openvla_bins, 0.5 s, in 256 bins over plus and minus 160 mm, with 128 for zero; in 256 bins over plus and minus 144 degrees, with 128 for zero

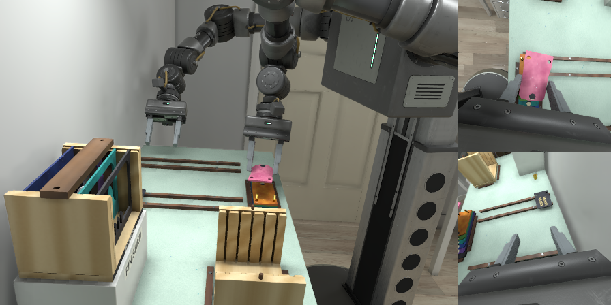R -181 -31 988, -5 88 -48, -100 -6 -2, 63. L 81 38 884, -14 99 -6, -98 -13 15, 52. Camera 441, 6 -93 -37

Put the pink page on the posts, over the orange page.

128 128 128 128 128 128 146 131 134 145 129 121 125 119
